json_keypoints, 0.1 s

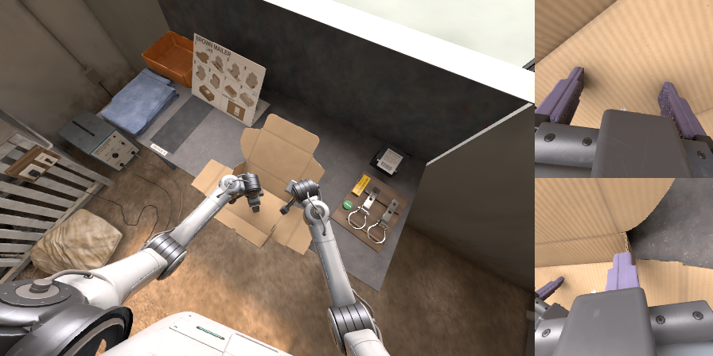R 493 -4 910, 27 11 -96, -18 -97 -16, 0. L 425 162 815, 0 0 -100, -83 -56 0, 92. Base. Camera 213 19 1730, 34 12 -93, 34 -94 0
{"right": {"points": [460.7, -17.1, 1024.6, 494.4, 5.9, 911.3, 490.8, -13.5, 908.1]}, "left": {"points": [425.4, 161.8, 934.8, 378.8, 130.5, 814.8, 471.5, 193.7, 814.8]}, "base": [0.0, 0.0, 0.000]}

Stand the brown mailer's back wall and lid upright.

{"right": {"points": [423.6, -8.0, 1020.3, 460.0, 11.7, 907.2, 456.5, -8.0, 904.4]}, "left": {"points": [424.2, 161.5, 926.9, 377.8, 130.0, 806.9, 470.4, 193.4, 806.9]}, "base": [-0.1, 0.1, 0.000]}
